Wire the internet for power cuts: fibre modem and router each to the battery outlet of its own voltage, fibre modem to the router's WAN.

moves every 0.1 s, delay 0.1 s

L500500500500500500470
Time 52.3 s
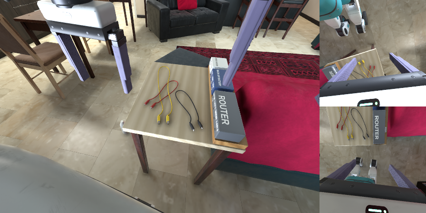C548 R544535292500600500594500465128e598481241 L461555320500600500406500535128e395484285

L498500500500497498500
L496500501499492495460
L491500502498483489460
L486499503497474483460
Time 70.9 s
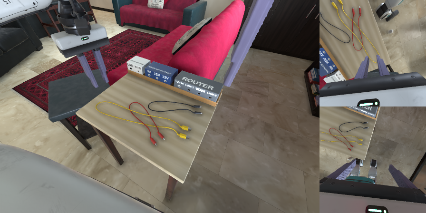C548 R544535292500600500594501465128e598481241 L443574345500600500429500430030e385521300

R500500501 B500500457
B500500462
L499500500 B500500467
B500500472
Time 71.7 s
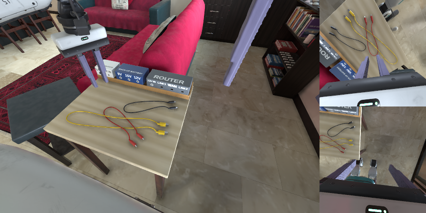C548 R544535292500600500594500465128e598481241 L443574345500600500429500430030e385521300

hold
hold
L503503497499500499500
L507506493
L514512488497499497500
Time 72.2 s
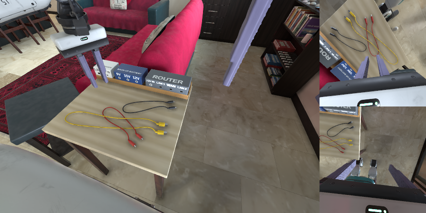C548 R544535292500600500594500465128e598481241 L444575344501600499429500430030e385522300

L521518483496498496500
L526523477494498495500
L531527472493498493500
L534529471493498492500
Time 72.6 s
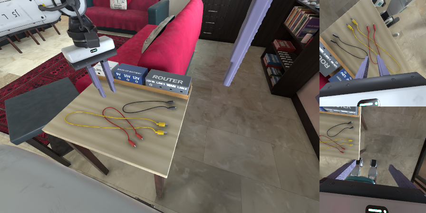C548 R544535292500600500594500465128e598481241 L454583336507599492431499428030e386525301

L534529471493497492500
L534529470493497492500e506506506
L532529471494498493500
L526528477496498494500
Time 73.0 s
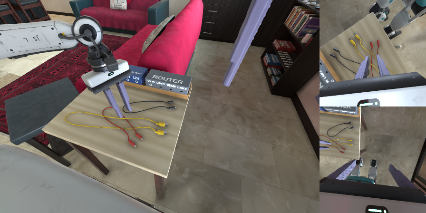C548 R544535292500600500594500465128e598481241 L469597323518597483434499425030e389528304

L520526483497499496500
L513519489
L507511494
L503505497
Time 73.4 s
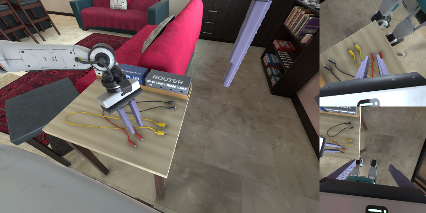C548 R544535292500600500594500465128e598481241 L477607317523595480434500425030e391531307

hold
hold
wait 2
L501502499
L503504498500499500495
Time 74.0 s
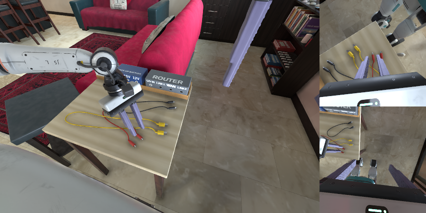C548 R544535292500600500594500465128e598481241 L477607316523595480434500425030e391531307

L506508495
L509511492500499500490
L510515491500499500500
L509518492500498499500
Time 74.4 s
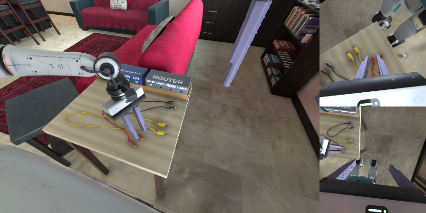C548 R544535292500600500594500465128e598481241 L480611314523595480435500424023e394533309

L504517496
L497514502
L493508507500500500500
L490503508e495498497
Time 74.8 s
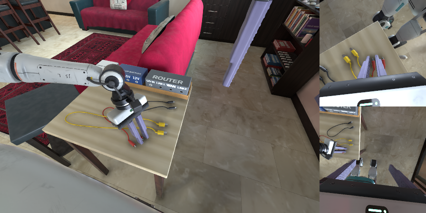C548 R544535292500600500594500465128e598481241 L481618313524595480437500423020e394535309

L490501508e494496497
L491501507
L493501506
L496501504
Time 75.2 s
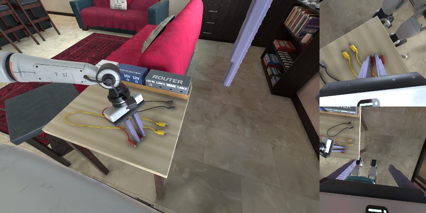C548 R544535292500600500594500465128e598481241 L477618316525595480437500423020e392534307

hold
hold
L499501501501500501480
hold
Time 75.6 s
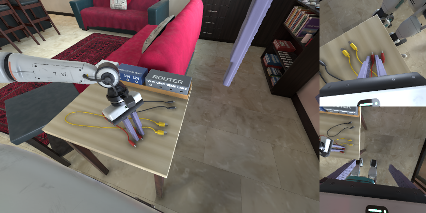C548 R544535292500600500594500465128e598481241 L477618316524595480437500423020e392534307

hold
hold
hold
hold
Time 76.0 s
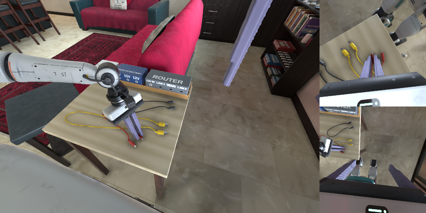C548 R544535292500600500594500465128e598481241 L477618316524595481437500423010e392534307

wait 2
L500497501
L499492503500499500500
L497484504
L495477507500498500500
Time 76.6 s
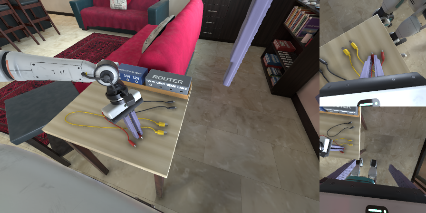C548 R544535292500600500594500465128e598481241 L475613318524595481438500422010e391533306

L493471511500494501500
L490469515500490502500
L487475520500484503500
L484484525500478504500
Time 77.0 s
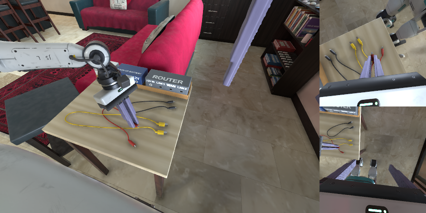C548 R544535292500600500594500465128e598481241 L471601325524596486454498411010e387530303

L482492527500474505500
L481497528501473505500
L481499528502472505500
L482499528502471504500e497496496
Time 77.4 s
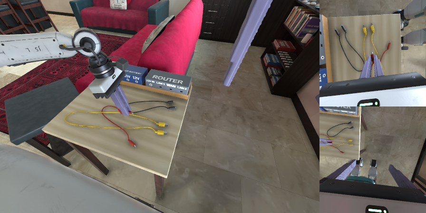C548 R544535292500600500594500465128e598481241 L462600337521598496495497400010e384529300

L482499528502471503500
L481499528502471502500
L481500527502471501500
L482499527503472500500
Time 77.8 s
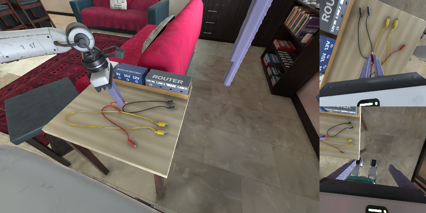C548 R544535292500600500594500465128e598481241 L455599348518598506533500406010e383529298

L482499528503472500500
L481500528503471499500
L480501529503472498500
L480502530503474497500
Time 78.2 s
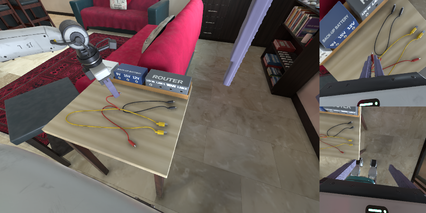C548 R544535292500600500594500465128e598481241 L446599360515597517570502428010e382529297

L479505531503476497500
L479508532504478497500e501500501
L480511533504480497500e503498503
L482512532503483498500
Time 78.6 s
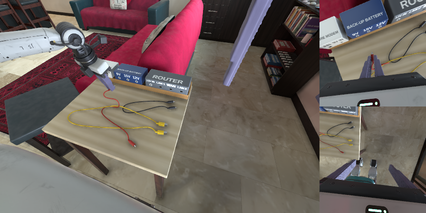C548 R544535292500600500594500465128e598481241 L437603374512596526590501456010e382530298

L490512526502487499500
L499510518501492499500
L502506511501496500500
L502503507501498500500
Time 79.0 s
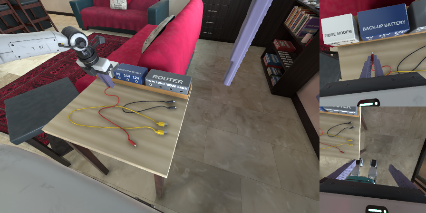C548 R544535292500600500594500465128e598481241 L435607383509595529595500469010e386530302

L501502503
hold
hold
hold
hold
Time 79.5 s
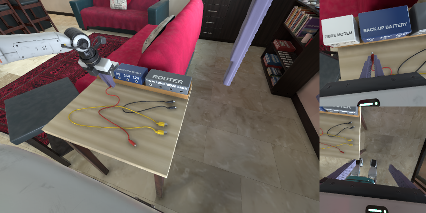C548 R544535292500600500594500465128e598481241 L435607383509595530595500469010e386530302

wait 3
L501500503
L503500507
L505500511
L505500513
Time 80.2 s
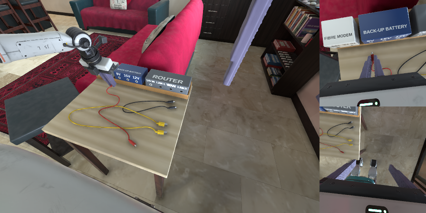C548 R544535292500600500594500465128e598481241 L436608387509595529595500469010e389530304

L506499513
L506499512
L504500510
L502500508
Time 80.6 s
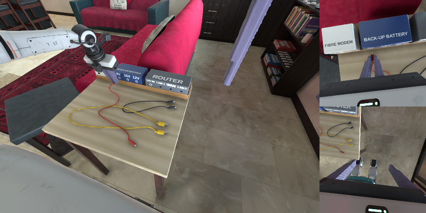C548 R544535292500600500594500465128e598481241 L438607391509595529595500469010e393530308

L501500506
L502500505
L502500504
L502500505501500500500
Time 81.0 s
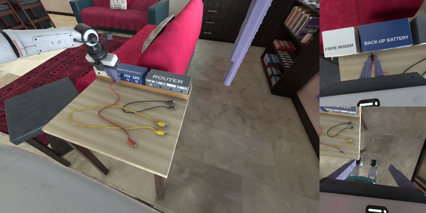C548 R544535292500600500594500465128e598481241 L439607393509595529595500469010e395530310

L502499507
L502499508502500499500
L503499510503500499500
L503499511
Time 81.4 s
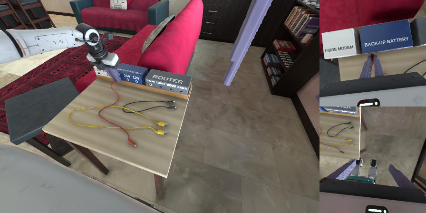C548 R544535293500600500594500465128e598481242 L439608395510595529595500469010e396531311

L504499513504500499500
L504499514
L504498513
hold
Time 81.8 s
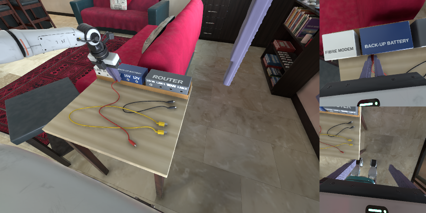C548 R544535293500600501594500465128e598481242 L440608396510595529595500469010e398531312

hold
L504499510
L502499507503500499500
L500499503501500500500
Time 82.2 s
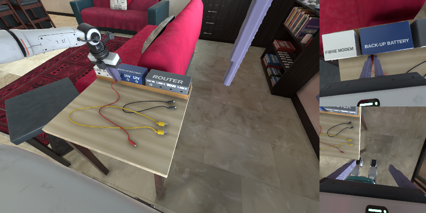C548 R544535292500600500594500465128e598481241 L440608396510595529595500469010e397531311

L500500500
L499500499501500500500
L499500498
hold
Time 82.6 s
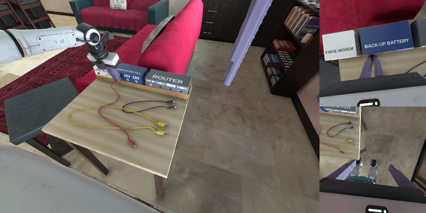C548 R544535292500600500594500465128e598481241 L439607395509595530595500469010e396531310

hold
L499500498499500500520
hold
hold
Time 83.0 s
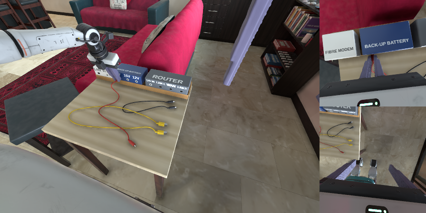C548 R544535292500600500594500465128e598481241 L439607395510595530595500469010e396531311

hold
hold
L500500500
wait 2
L500495498
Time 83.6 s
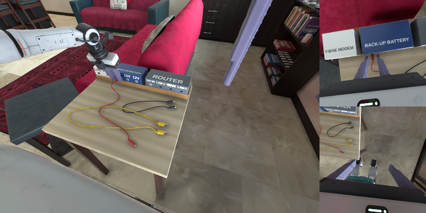C548 R544535292500600500594500465128e598481241 L439607395509595529595500469030e396531311

L499489495
L497480490
L497474484499503501500
L502477476498510502500
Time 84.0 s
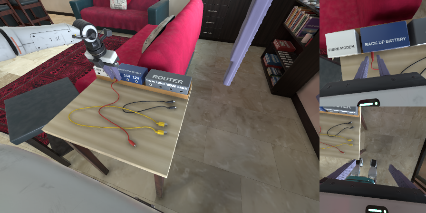C548 R544535292500600500594500465128e598481241 L438599390509595529595501467030e392528307

L507485469497518503500
L511494466496523504500
L513500466496525504500e493496493
L513503466496525503500
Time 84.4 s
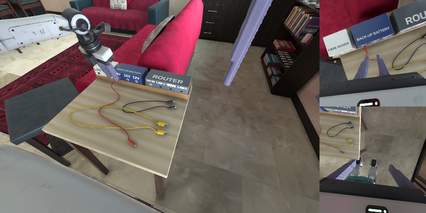C548 R544535292500600500594500465128e598481241 L442595378512597523582503443030e388527303

L513502467496525502500
L513503467496526502500
L514503466497526502500
L513503466497526501500
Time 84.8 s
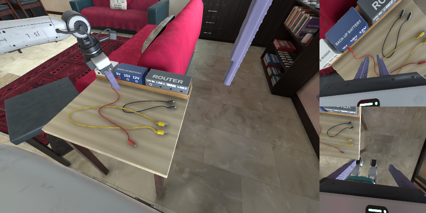C548 R544535292500600500594500465128e598481241 L448596364515598513554503416030e385527301

L513502467497525500500
L513502467497525499500
L513502467497526498500
L513503467498526498500
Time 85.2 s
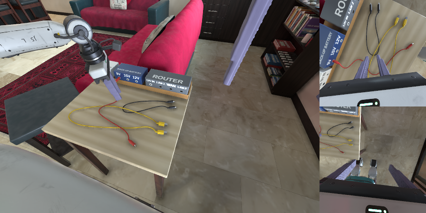C548 R544535292500600500594500465128e598481241 L454597349518598503518499402030e384528299

L513503467498525498500
L513502467498525497500e498499498
L514502467498525496500e499498499
L514502467499525495500
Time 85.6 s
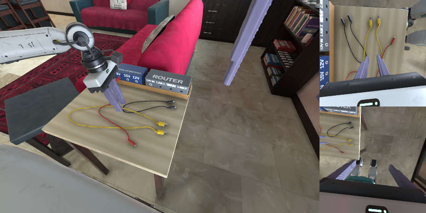C548 R544535292500600500594500465128e598481241 L460599335521597493480498402030e383529298

L513503466499525495500
L513506466499523495500
L514509465499521496500
L513513468499515497500
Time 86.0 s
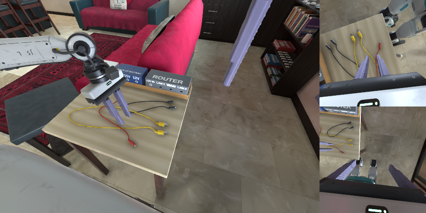C548 R544535292500600500594500465128e598481241 L466601320524596484446499416030e383530299

L510515473499509498500
L507513481499505499500
L505508489500503500500
L502504495
